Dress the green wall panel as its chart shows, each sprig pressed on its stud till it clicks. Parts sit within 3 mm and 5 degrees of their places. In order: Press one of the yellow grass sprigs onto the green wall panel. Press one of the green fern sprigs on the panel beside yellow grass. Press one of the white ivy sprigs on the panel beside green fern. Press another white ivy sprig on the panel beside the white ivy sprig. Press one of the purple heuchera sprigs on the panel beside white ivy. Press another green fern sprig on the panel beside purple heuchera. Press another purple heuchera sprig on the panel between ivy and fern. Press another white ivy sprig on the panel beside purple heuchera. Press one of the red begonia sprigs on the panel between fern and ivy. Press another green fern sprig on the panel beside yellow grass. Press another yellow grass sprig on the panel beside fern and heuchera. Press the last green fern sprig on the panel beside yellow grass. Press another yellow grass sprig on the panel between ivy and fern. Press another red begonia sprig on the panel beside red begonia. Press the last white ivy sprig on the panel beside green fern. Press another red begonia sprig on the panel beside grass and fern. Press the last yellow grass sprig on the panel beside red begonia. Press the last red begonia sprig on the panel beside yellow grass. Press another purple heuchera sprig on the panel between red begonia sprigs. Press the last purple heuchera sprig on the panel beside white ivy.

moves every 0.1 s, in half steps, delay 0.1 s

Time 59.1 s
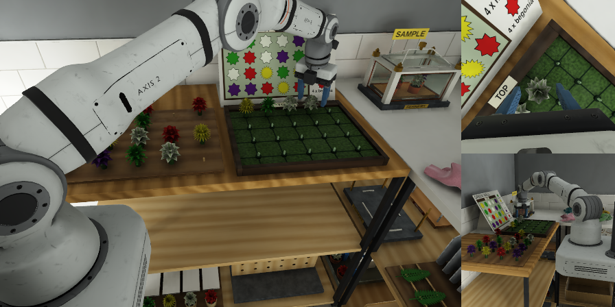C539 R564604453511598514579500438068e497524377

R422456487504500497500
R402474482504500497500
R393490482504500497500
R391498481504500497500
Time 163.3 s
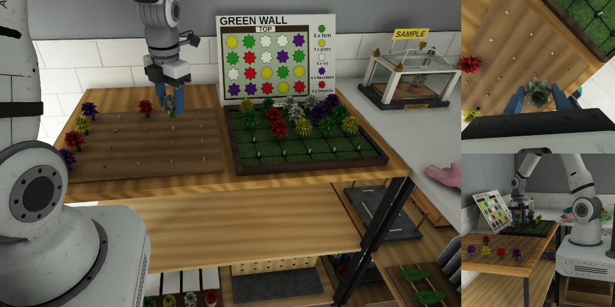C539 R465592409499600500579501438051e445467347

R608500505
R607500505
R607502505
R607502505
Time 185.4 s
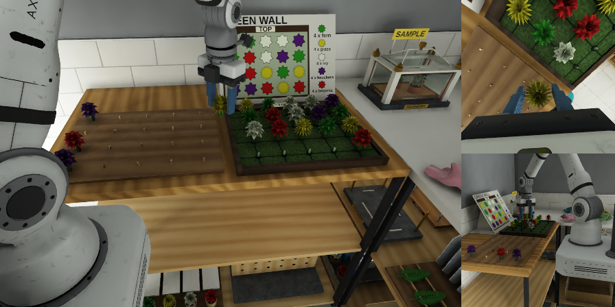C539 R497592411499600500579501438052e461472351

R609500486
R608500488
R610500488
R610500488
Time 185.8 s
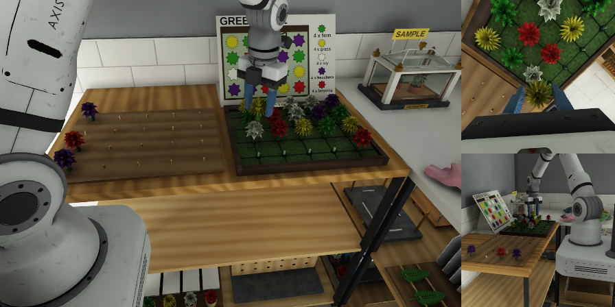C539 R524592408499600500579500438052e476479352

R609500486
R609500486
R609502486
R606504487
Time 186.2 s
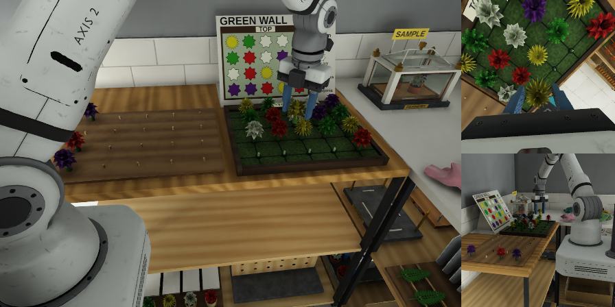C539 R548592405499600500579500438052e489488353

R595510488
R580518490
R561522494
R542522496
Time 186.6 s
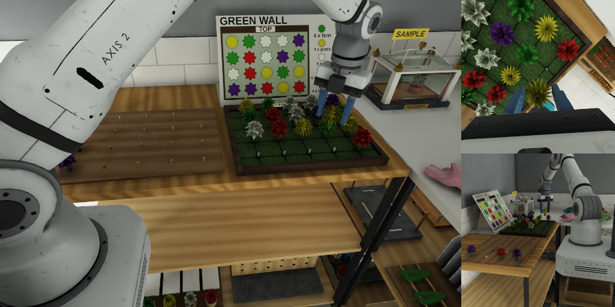C539 R566594403499600500579501439052e498497353

R521512497
hold
R500498500
hold
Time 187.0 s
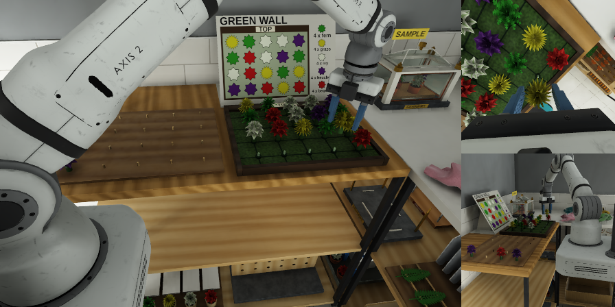C539 R572597403500600500579500438052e502501354

R500504500
R500526500
R500548500
R499552502
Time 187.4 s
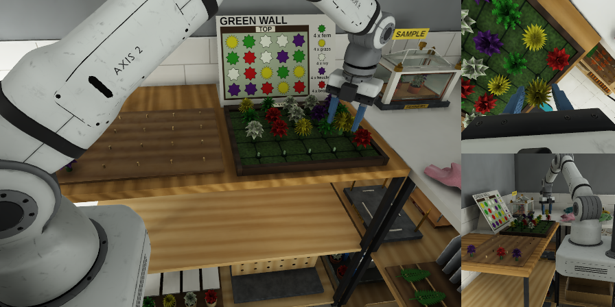C539 R571599403500600500579500438052e502502354

R499544502
R500530500
R500524500
R500528500
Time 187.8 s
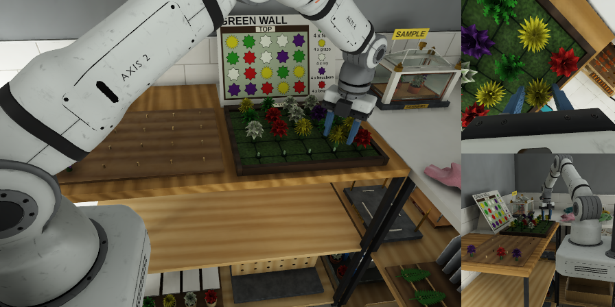C539 R571609403500600500579500438052e505507356

R500536500
R500526500
R500522500
R500508500
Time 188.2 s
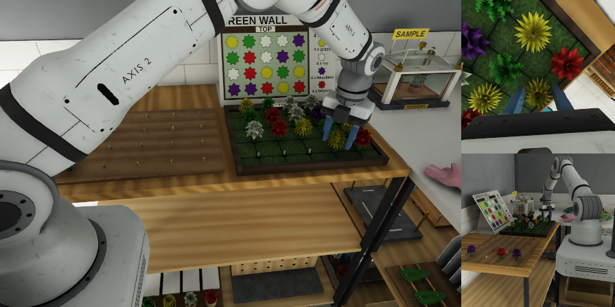C539 R571612403500600501579501438052e505508356

R500496500
R500494500
hold
hold
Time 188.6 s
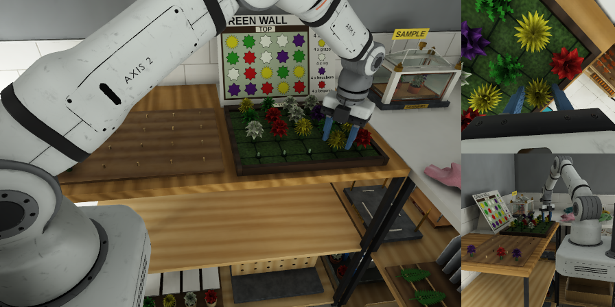C539 R571612403500600500579501438052e505508356

R500494500498500499516
hold
hold
hold
R500500500500500500500
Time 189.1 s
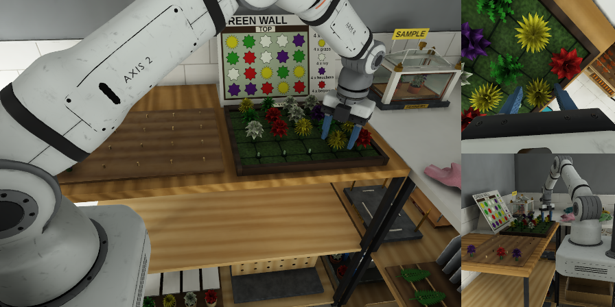C539 R571611403500600500579500438068e505508356

hold
hold
hold
R500478500
R496454500
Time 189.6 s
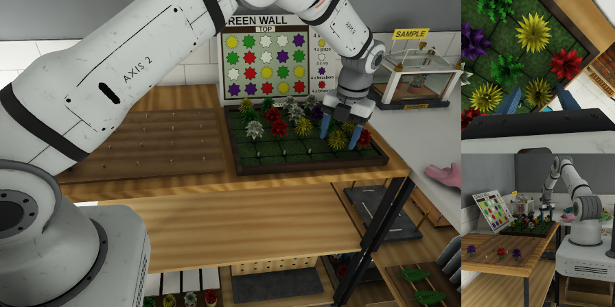C539 R571611403500600500579500438068e504507356

R476440499
R452444499
R422458500
R402476502
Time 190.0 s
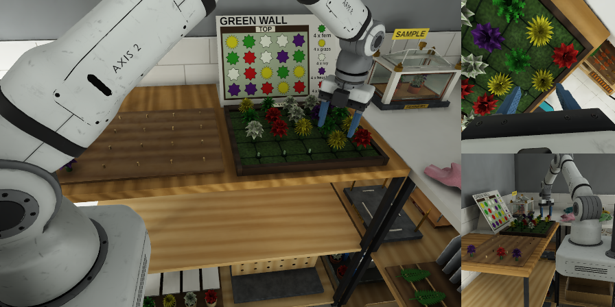C539 R566600403500600500579500438068e499499354

R391490501
R390496503
R391498501
R391500501
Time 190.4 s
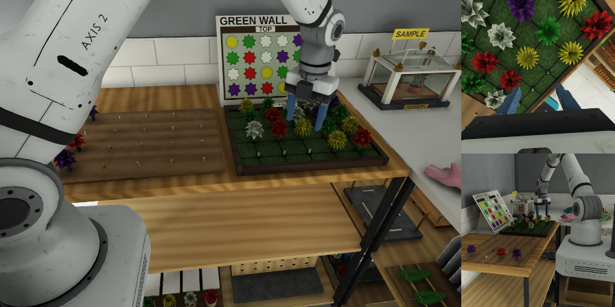C539 R544597403500600500579500438068e486486352

R391500501
R391500501
R391500501
R389500500
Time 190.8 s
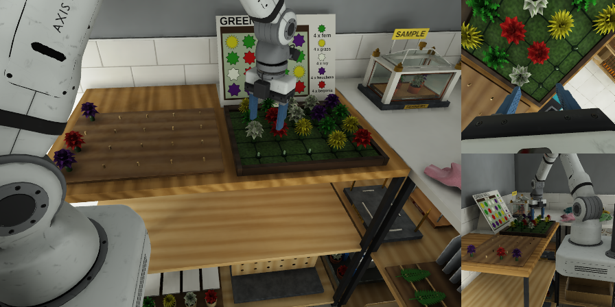C539 R517597403501600500579499438068e470475350

R388498502
R390498503
R391500501
R391500501
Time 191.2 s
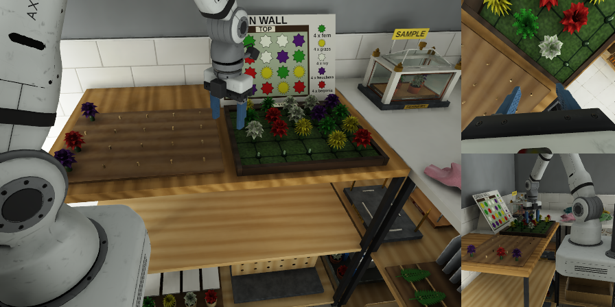C539 R493597403501600500579499438068e458470348

R391500501
R391500501
R390498503
R390498503501500503500
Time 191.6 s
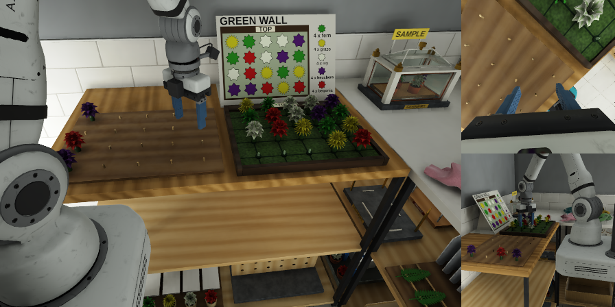C539 R472597402501600500579499438068e449467347

R390500503
R391500501
R390500503
R388500502
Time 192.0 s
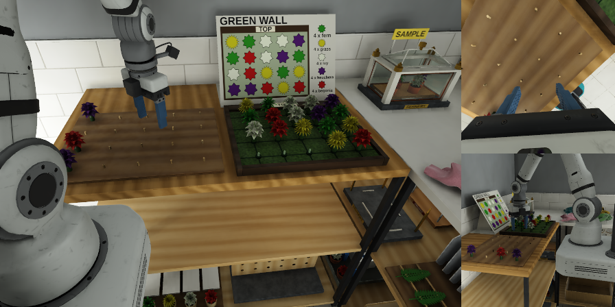C539 R445597402501600500579499438068e437465345

R390500503
R390500503
R390502503
R390508503
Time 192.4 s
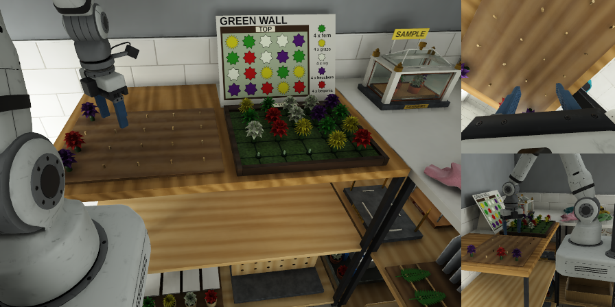C539 R424597402501600500579499438068e430465345

R401514503
R417520502
R437520503
R454516503
